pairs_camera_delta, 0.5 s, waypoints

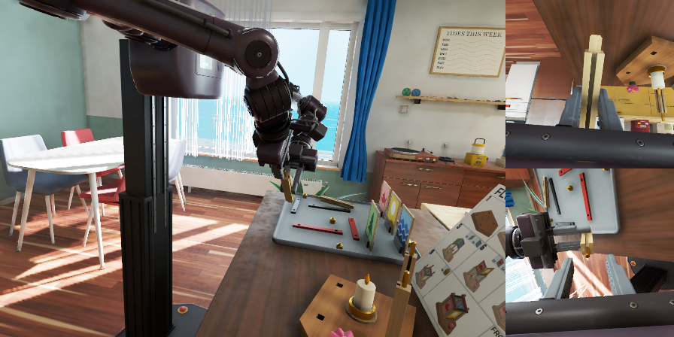R 66 -8 655, 20 54 82, -30 83 -47, 41. L 95 51 759, -30 83 -46, 93 15 -33, 19. Base. Camera 422, 7 -97 -25

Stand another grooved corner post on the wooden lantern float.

R: position x=+1 y=+0 z=+0 rotation rx=+0.0 ry=+0.0 rz=+0.0 | L: position x=-3 y=-1 z=-5 rotation rx=-0.5 ry=-0.6 rz=+0.1 grip=-10 | base forward=+0 left=+0 turn_left=+0.0
